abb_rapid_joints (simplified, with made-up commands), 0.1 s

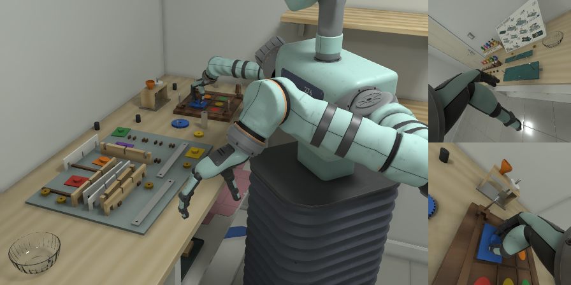R joints -41 42 52 82 68 -60 32, 50 -771 47, 0 1 -100, 41 -91 -1, 19, tips 13 23 104, 17 55 105, 3 54 105. L joints 70 88 -42 113 108 -93 73, 483 315 361, 0 0 -100, -100 0 0, 81, tips 13 10 103, 18 -89 104, 3 -90 105. Torso joints 295. Base. Camera 753 897 828, -37 -80 -48, -91 42 2
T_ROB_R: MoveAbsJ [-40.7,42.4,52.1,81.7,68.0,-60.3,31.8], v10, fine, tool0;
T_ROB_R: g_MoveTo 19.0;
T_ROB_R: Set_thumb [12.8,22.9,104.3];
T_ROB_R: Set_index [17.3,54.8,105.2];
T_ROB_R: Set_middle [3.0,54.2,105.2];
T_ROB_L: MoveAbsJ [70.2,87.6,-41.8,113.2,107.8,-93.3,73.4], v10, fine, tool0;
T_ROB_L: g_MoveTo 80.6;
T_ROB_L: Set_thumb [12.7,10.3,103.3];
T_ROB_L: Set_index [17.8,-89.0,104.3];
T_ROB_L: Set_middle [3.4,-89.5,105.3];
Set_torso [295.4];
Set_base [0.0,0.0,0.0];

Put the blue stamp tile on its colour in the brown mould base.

T_ROB_R: MoveAbsJ [-40.3,42.1,52.3,80.2,69.5,-58.3,28.5], v60, fine, tool0;
T_ROB_R: g_MoveTo 4.4;
T_ROB_R: Set_thumb [13.8,34.0,101.5];
T_ROB_R: Set_index [17.3,48.1,103.2];
T_ROB_R: Set_middle [3.3,50.6,103.8];
